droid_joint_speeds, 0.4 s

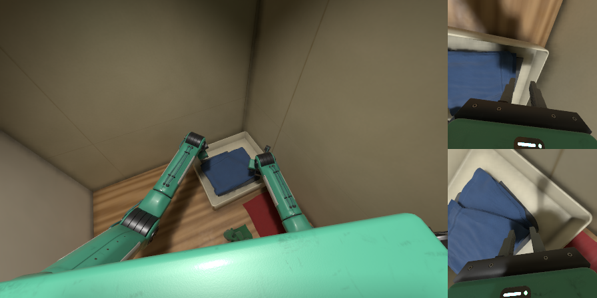R joints 8 7 -7 84 3 -73 29, 589 -264 85, 33 -4 -94, -36 -93 -9, 32. L joints 31 -2 -33 67 6 -73 142, 696 26 163, 39 -6 -92, 87 34 35, 32. Torso joints 921. Base. Head -9 52. Camera 130 -12 905, 61 -9 -79, -15 -99 0

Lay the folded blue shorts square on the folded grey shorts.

[-0.29, 0.00, 0.25, 0.27, -0.24, -0.03, 1.03, 0.71, 0.00, 0.00, 0.00, 0.00, 0.00, 0.00, 0.00, 0.71, 0.000, 0.000, 0.000, 0.000, 0.00, 0.00]
